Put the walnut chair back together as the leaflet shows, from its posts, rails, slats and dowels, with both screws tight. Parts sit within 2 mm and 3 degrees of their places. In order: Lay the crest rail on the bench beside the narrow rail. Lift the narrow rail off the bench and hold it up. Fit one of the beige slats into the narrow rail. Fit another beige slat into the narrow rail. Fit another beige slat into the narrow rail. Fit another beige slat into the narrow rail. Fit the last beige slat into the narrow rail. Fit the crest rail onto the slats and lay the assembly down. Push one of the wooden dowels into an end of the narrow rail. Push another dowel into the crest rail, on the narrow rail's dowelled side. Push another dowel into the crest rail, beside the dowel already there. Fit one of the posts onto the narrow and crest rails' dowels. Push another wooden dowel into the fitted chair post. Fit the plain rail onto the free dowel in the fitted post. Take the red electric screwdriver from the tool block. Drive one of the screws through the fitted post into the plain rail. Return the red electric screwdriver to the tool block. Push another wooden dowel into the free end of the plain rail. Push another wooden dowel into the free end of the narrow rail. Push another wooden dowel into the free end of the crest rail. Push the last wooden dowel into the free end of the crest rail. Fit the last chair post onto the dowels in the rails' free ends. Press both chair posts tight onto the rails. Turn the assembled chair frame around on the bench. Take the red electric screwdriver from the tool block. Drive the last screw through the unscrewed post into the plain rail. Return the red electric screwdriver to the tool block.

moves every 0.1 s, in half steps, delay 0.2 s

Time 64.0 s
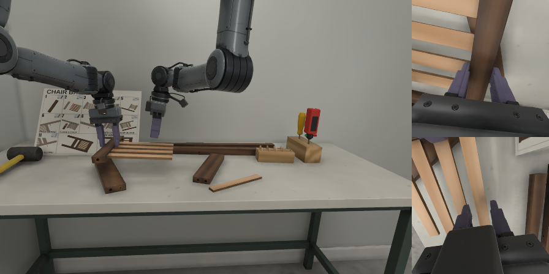C514 R453558472484599498490500600037e513498403 L418564456507600501401507490039e394492369

R522504492500496500500
R547510484500492500500
R570514474500488500500
R586516468502486499500
R592516466502484499500
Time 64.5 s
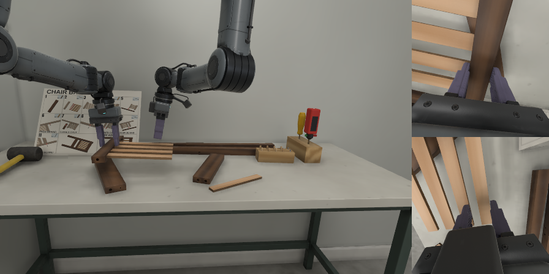C514 R458559470484599498487500599037e514497399 L417564456507600501401507490039e394492369

R593518467499484498500
R592518469499484498500
R592518469500484500500
R593516467502484499500
